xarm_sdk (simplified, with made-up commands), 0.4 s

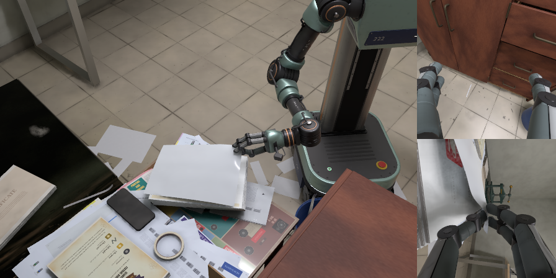R 382 -564 719, 6 -98 -17, 1 -17 99, 0, tips 0 -6 146, 12 7 147, -12 6 148. L 627 252 716, 77 -40 -50, -42 -91 8, 126, tips 0 75 145, 12 -74 147, -12 -74 147. Camera 1252 -683 1760, -66 2 -75, 6 100 -3
right.set_servo_cartesian([382.3, -564.1, 718.8, 99.8, 0.0, 3.3])
right.set_gripper_position(0)
right.move_thumb(0.0, -6.4, 146.5)
right.move_index(11.5, 6.5, 147.4)
right.move_middle(-11.5, 5.9, 147.8)
left.set_servo_cartesian([626.9, 252.4, 716.0, 170.6, -59.6, -16.5])
left.set_gripper_position(850)
left.move_thumb(0.0, 75.2, 145.4)
left.move_index(11.5, -74.1, 146.5)
left.move_middle(-11.5, -74.1, 146.5)

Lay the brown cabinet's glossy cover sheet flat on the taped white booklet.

right.set_servo_cartesian([376.8, -552.0, 684.4, 99.9, 0.2, 3.3])
right.move_thumb(0.0, 4.6, 141.1)
right.move_index(11.5, -2.3, 143.3)
right.move_middle(-11.5, -3.7, 143.4)
left.set_servo_cartesian([626.9, 252.4, 716.0, 170.7, -59.7, -16.5])
